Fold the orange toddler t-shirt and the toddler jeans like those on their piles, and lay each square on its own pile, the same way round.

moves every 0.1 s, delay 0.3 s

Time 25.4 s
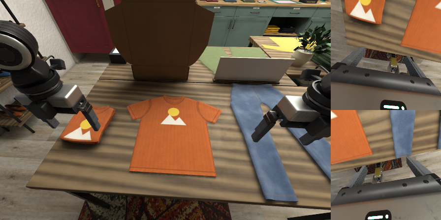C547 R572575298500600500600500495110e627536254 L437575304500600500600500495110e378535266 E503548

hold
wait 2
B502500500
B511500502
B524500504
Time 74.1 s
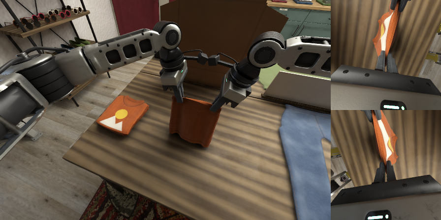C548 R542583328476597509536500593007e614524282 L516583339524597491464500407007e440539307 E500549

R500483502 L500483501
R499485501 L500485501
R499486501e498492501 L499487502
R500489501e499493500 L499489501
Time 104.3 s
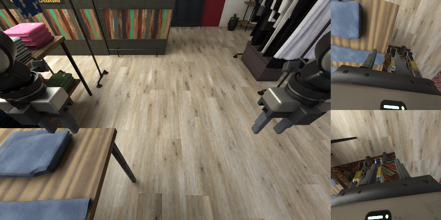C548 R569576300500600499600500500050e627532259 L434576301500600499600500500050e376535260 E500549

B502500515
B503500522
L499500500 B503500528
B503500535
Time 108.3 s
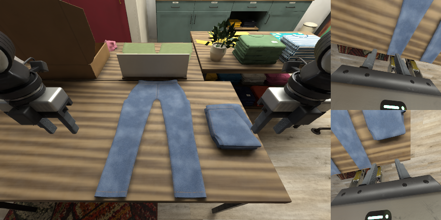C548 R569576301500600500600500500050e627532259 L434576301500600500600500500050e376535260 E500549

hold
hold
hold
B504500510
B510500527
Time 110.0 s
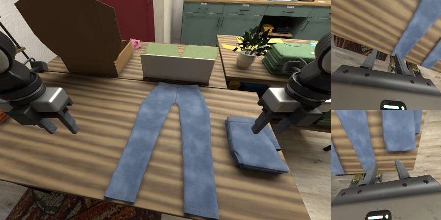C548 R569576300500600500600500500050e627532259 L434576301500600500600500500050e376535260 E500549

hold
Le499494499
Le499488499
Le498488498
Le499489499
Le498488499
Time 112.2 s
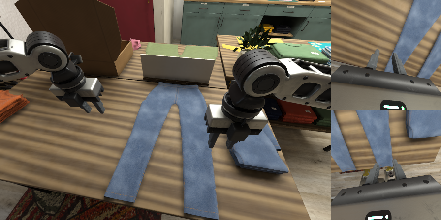C548 R536585293499600491600500494038e607541287 L444585328502599515600499494036e385528277 E500549

R456515491496502501500 L516515537508502499500
R457515492496502501500 L516516536509502499500
R458516493496503501500 L516516536509503500500e519508516
R459516493496503501500 L516516534509503500500e519507515
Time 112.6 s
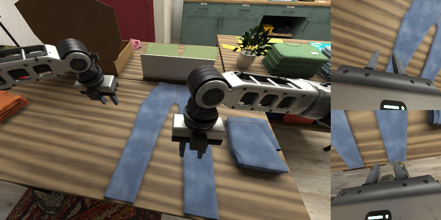C548 R516591289498599485600500490038e588548298 L450591344504596526600499490036e392532285 E500549

R461516494496503501500 L516515534509503499500
R463516495496502501500 L515517532508502499500
R464516496496502501500 L515517531507502499500
R467517496496501501500 L515516529506501499500
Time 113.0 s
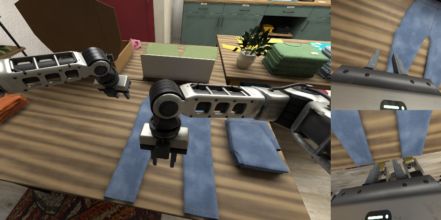C548 R498598286497598479599500487038e571554302 L457598360505592538599500486036e400536292 E500549

R469516497496500501500 L515515527506500499500
R471516497496500501500 L514515526505500499500
R472515497496500501500 L514516524504500499500
R474515497497500501500 L514515522504500499500
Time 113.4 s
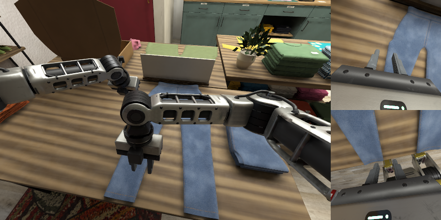C548 R482605284496596472599500484038e556559301 L464606373508588547599500484036e410541298 E500549

R476515498497500501500 L513514521504500499500
R479514498497500501500 L512514519504500500500
R481513499497501501500 L511514518504500500500
R483512499497501501500 L510512516504500499500
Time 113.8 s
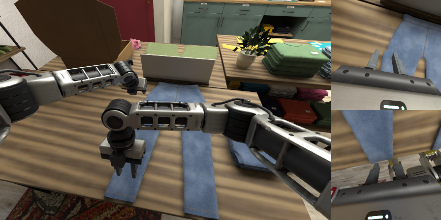C548 R470612283495594467599499484038e545562298 L470612384509585552599500484036e421547301 E500549

R484512499497500501500 L510511514503500499500
R486511499498500501500 L509510512503500500500e523504502
R489510499498500501500 L508510510503500500500e522501502
R491508500498500500500 L506508509e521502501
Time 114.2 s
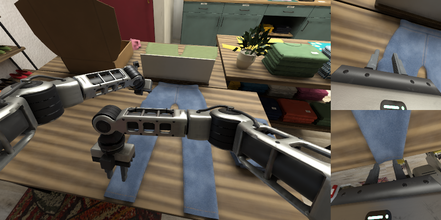C548 R461618282494592462599500484038e536565295 L475618391510582557599500483036e432551303 E500549

R493506501 L505506507501500499500e518503500
R496503500 L503504503501500500500
R499501500500500501500 L501501501
hold
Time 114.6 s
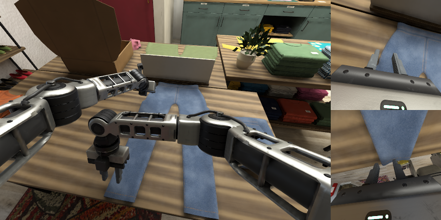C548 R456622282493591458599500484038e531566292 L479623396510580560599500483036e442553304 E500549

R500500500
R500501500 L500501500
R500504500 L500503500
R500507500 L501506500
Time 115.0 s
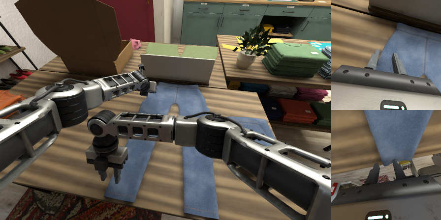C548 R455623282493591458599500484038e530566291 L479624397510579560599500483036e444553304 E500549

R500510500 L502509500
R500511500 L502510500
R500512500 L501511500
R500512500 L501510500
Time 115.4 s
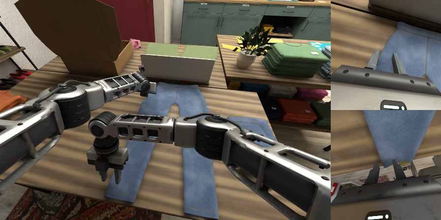C548 R455625282493591458599500484038e529567291 L479625397510579560599500483036e446554303 E500549

R500510500 L502509500
R500508500e498499500 L501507500
L501504500
hold
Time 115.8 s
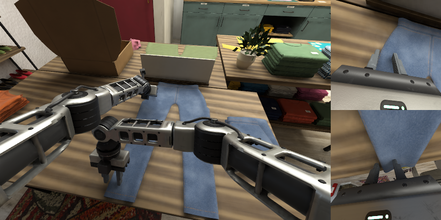C548 R455630282493591458599500484038e529568289 L480630397510579560599500483036e451557302 E500549

hold
R501502501500500500497 L500502500500500500497
R501502501500500500496
L499501500500499500497
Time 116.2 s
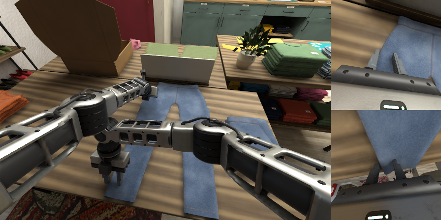C548 R455632282493591458599500484038e528568289 L481631397510579561599500483036e456558301 E500549

R500502500500500500497
L499502500499500500497
R500501500500500500497
L499501499500500500497
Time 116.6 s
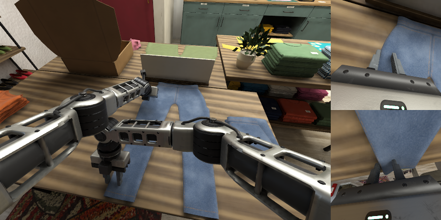C548 R455632282493591458599500484031e528568289 L481631397510579561599500484030e456558301 E500549

R500502500500500500497
L498502500500500501497
R500501500500501500497
L499502500500500500497
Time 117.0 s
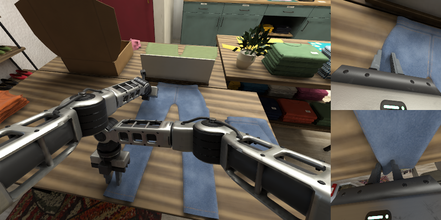C548 R455632282493591458599500484028e528568289 L481631397510579561599500484025e456558301 E500549

R500502500500500500497
L499502499500500500497
R500501500500500501497
L499502500499500501497
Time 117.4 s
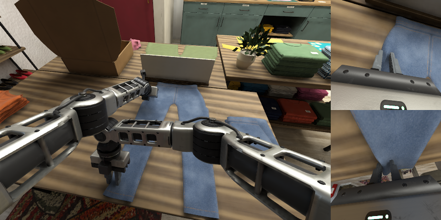C548 R455632282493591458599499484020e528568289 L481631397511579561599500483019e456558301 E500549

R500502500500500500497
L499502499500499500497
R500502500500500500497
L499502500499500500497
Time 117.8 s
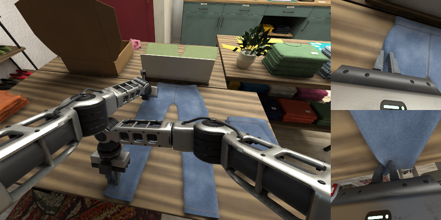C548 R455632282493591458599500484017e528568289 L481631397510579561599500483014e456558301 E500549

R500501500500500500497 L499502500
L499502500500500500497
R500502500499500500497
hold
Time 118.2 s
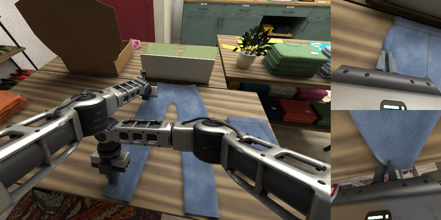C548 R455632282493591458599500484008e528568289 L481631397510579560599500484006e456558301 E500549

hold
hold
R503496499500500500497 L500497500500500501504
R505490499 L500492499
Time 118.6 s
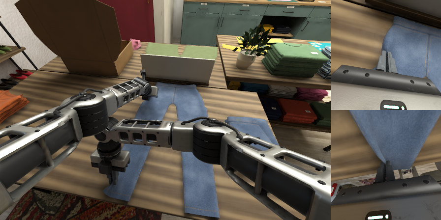C548 R455631282493590458599500484004e528568289 L481631397510579561599500484004e456558301 E500549

R506485499 L502486499
R507482499500500500504 L504483500e484486506
R510481499 L506482500e489485506
R512480498 L507480499
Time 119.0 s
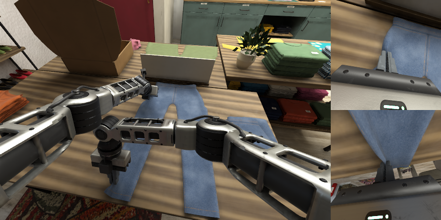C548 R457629282493590458599500484003e530568290 L481629397510579561599501484004e452557302 E500549

R514479498 L508479499
R516479498 L509479499
R518479497 L512480498
R520479496 L513479498
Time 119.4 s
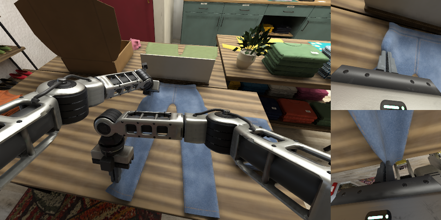C548 R461620281493591458599500484004e535566294 L484620396510579561599501484004e446551304 E500549

R523480496 L515479498
R525482496 L517480498
R527486495e526495505 L520482497
R527489495 L521484497
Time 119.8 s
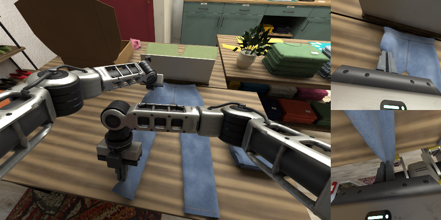C548 R469611280493591458599500484004e544564297 L489611396510579561599501484004e444546306 E500549

R526492496500500501500 L521487497
R525495496500500503500 L520490497
R525496495500500503500 L519492497
R524497495500500503500 L519493497
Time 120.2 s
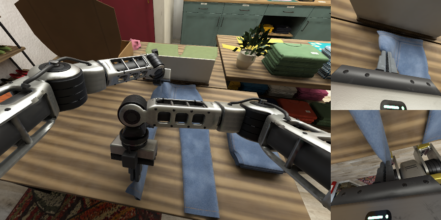C548 R481605278493591458599501484004e555563299 L497604394510579561599501483004e447543307 E500549

R522498496500500503500 L518494497
R520499497500500503500 L517495497
R517499497 L514497498
R513500498500500501500 L511498498
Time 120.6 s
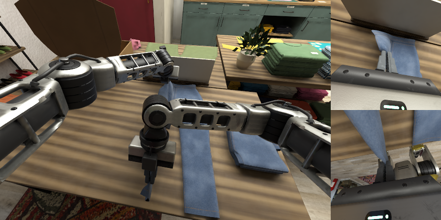C548 R490604277489591459599505484004e568563298 L505601393510579561599500484004e453541307 E500549

R507500499500500501500 L507499499
R503500499
L500500500500500499500
hold
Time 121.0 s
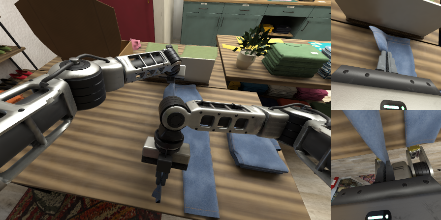C548 R498603276486590459598508484004e577564296 L511599392510579561599501484004e459541306 E500549

hold
hold
hold
hold
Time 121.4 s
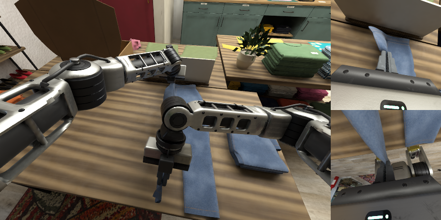C548 R499603275485590459598509484004e578564295 L512599392510579561599500484004e459541306 E500549

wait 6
R499500500 L499500500
B500500498
L498500501 B500500496
R499500500500499500500 L497500501500499500500 B500500494
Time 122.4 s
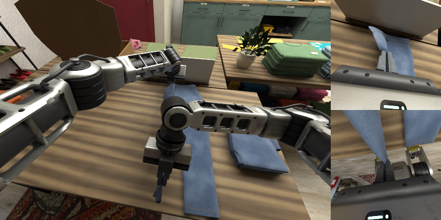C548 R499603275485590459598509484004e578564295 L511599392510579561599500484004e459541306 E500549

L495500501 B500500493
R498500499500499500500 L494500500500499500500e495496502 B500500491
R497500499500498500500 L492500500500498500500 B500500489
R497500500 L491499500 B500500488
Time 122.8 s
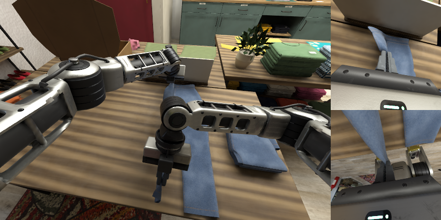C548 R498603275486590459598509484004e578564295 L510600392510579561599500484004e458541306 E500549

R496500500500498500500 L488499501500498500500 B500500487
R495500499500498501500 L485500501500498500500 B500500485
R495500499499497501500 L484500500500497500500 B500500483
R495500499499497500500 L483500500500497500500 B500500482
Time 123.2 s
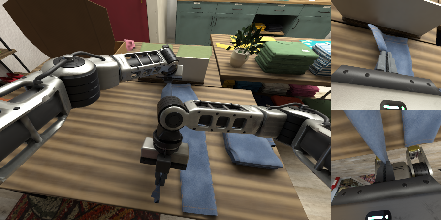C548 R497603275487590459599508486004e576563296 L507599392509579561599500486004e455540307 E500549

R494500499500497500500 L482500500500497500500 B500500481
R493500499500497500500 L479500500500497500500 B500500480
R493500499500496500500 L478499499500496500500 B500500479
R493499499500496500500 L477500499500496500500 B500500478
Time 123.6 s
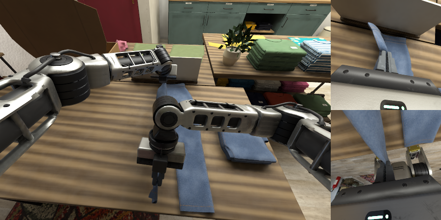C548 R495603275488590458599509490004e573564297 L500599392506579561600500490004e449539307 E500549

R493499498500496500500 L476500499500496500500e481495499 B500500478
R492500498500496500500 L474500498500496500500e480494499 B500500477
R492500498500496500500 L474499498500496500500e480495498 B500500476
R492500498500496500500 L474500497500495500500 B500500476
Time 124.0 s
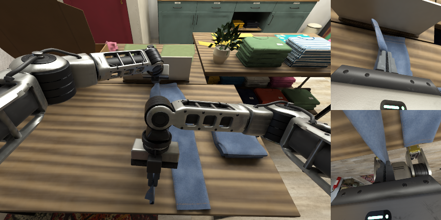C548 R492603275490590458600509496004e569563298 L491599392503579561600500496004e441539307 E500549

R492500498500495500500 L473500497500495500500 B500500476
R491500498500495500500 L472500496500495500500 B500500476
R491500497500495500500 L472500495500495500500 B500500476
R491500497500496501500 L473500495500496500500 B500500476
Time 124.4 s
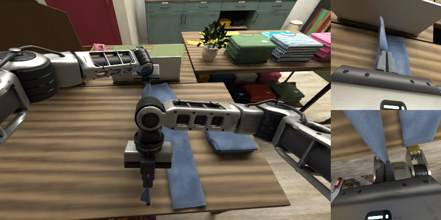C548 R489603274493590457600509502004e564563299 L480600391499579561600500502004e433537307 E500549

R492500497500496501500 L473500495500496500500 B500500476
R492500497500495500500 L473500494500495500500e480495493 B500500476
R492500497500495500500 L473500493500495500500e482494494 B500500477
R492500496500495500500 L473499493500495500500 B500500478
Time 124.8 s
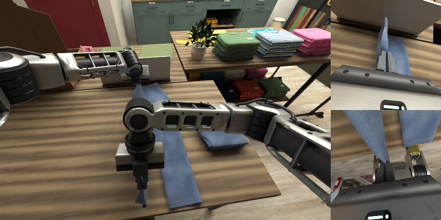C548 R485603273496590457599509509004e559563299 L468600389494579561600500509004e424536304 E500549

R492500496500496500500 L473500493500495500500 B500500478
R492500497500496500500 L475500493500496500500 B500500479
R493500497500496500500 L476500493500496500500 B500500480
R493500496500496500500 L477500492500496500500 B500500482
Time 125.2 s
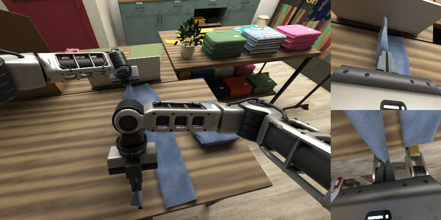C548 R481603272499590457598509517004e553562299 L456599386490579560599500517004e415534302 E500549

R493499496499496500500 L478500492500496500500 B500500483
R493499497499496500500 L479500492500496500500 B500500484
R494500497500497500500 L481500493500497500500e489496494 B500500485
R495500497500497500500e493497500 L483500494500497500500 B500500487
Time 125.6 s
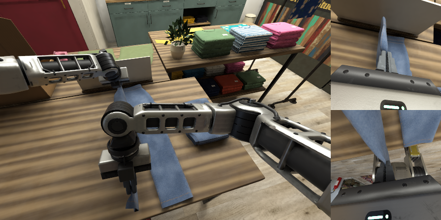C548 R478603270502590457597509523004e548562299 L445599383486579560597500523004e408534298 E500549

R496500497500497500500 L484499494500497500500 B500500489
R496500498500497500500 L485500494500497500500 B500500490
R496501498500498500500 L487501494 B500500491
R497500498500498500500 L489500495500498500500 B500500493
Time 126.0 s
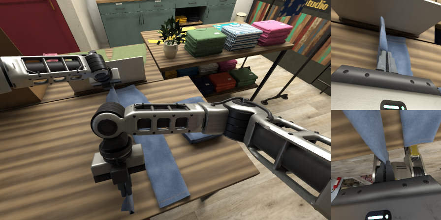C548 R475603269505590457596508528004e544561299 L437599380483579559596500528004e403532294 E500549

R497499498 L491499496 B500500495
R497499498500499500500 L492499497500498500500
R498500499500499500500 L494500498 B500500499
L496500498
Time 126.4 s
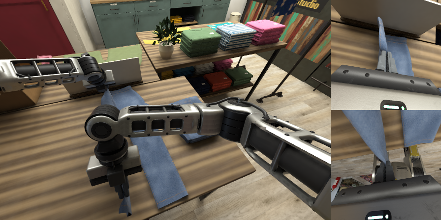C548 R474603268506590457595508531004e542561298 L431600377481579558595500531004e399533292 E500549

R500500499 L497500498
R499500499
R499500499500499501500 L498500500501499500500
hold
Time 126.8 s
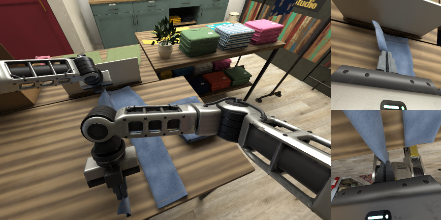C548 R473603268507590457594508533004e541561298 L428600376480579558594500533004e397533290 E500549

hold
hold
hold
hold
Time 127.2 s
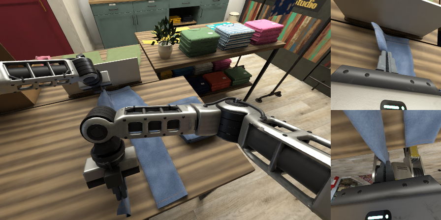C548 R473603267507590458594509534004e541561298 L427600376480579558594500534004e397533290 E500549

hold
hold
hold
hold
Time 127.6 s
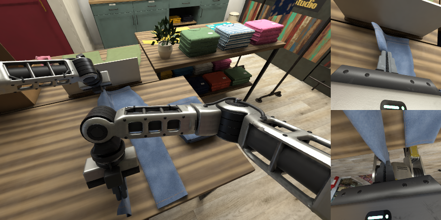C548 R473603267507590458594509534004e541561298 L427600376480579558594500534004e397533290 E500549

hold
R501500500 L501500500
R505501502500500501500 L504500501
R509502504 L508500503500500501500
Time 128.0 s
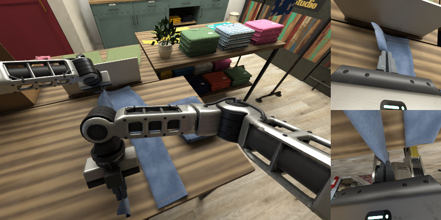C548 R473603267507590458594509534004e541561298 L427600376480579558594500534004e397533290 E500549

R513502505499500502500 L511500505500500502500
R514503505498500503500 L514501505499500502500
R516504506498500503500 L515502506499500502500
R518505507499500503500 L516503506499500502500
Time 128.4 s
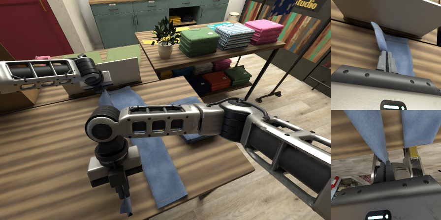C548 R475604268506590458594510534004e543561299 L429600376479579558594500534004e398533291 E500549

R519506507499500503500 L517505506499500503500
R519507507498500503500 L518506506500500503500
R519508507498500503500 L518506507500500503500
R518508507498500504500 L517506507499500503500
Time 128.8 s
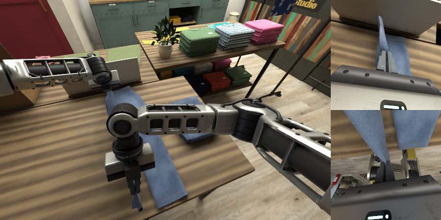C548 R481605271502590456593514533004e552563299 L435600378477579557594503533004e404534295 E500549

R518509507498500505500 L517508507499500503500
R517510507498500506500 L517510507499500503500e524504510
R516511507498500507500 L516513507499500504500
R515512506497500508500 L515515506499500504500
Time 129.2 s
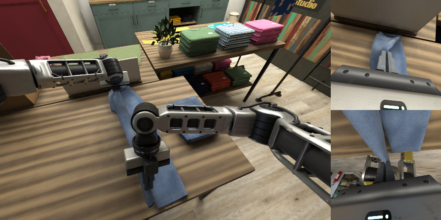C548 R490609274497589454592520533004e563565298 L443603382473578556594508533004e413536300 E500549

R514513505497500507500 L514517505499500504500
R513513505498500507500 L513517506499500503500
R513513505498500507500 L512517505499501503500
R512513505498500506500 L511517504499501503500
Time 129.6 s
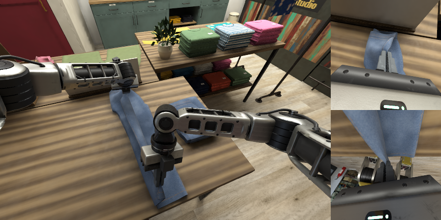C548 R497614277488586451590531532004e575568294 L450610384469578554593514533004e423540304 E500549

R511513505498500505500 L509516504499500503500
R510513504498500505500 L508516504499500503500
R509513503498500505500 L507515503
R508512502498500504500 L506514502500500502500
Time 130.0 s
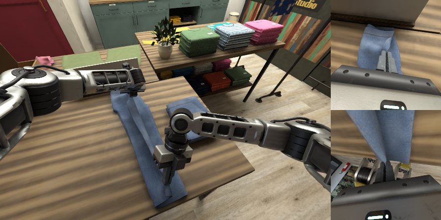C548 R502620279479583448586541531004e583570289 L455617387466577553593519532004e434546305 E500549

R506510503499500504500 L505512502500500502500
R505508502499500503500 L504510501499500502500
R503505501 L502506501
hold
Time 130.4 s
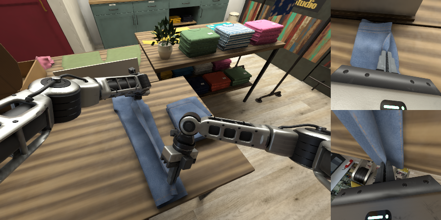C548 R506625281474580446583547529004e588572285 L459624388463577552592522533004e443551304 E500549

hold
hold
hold
hold
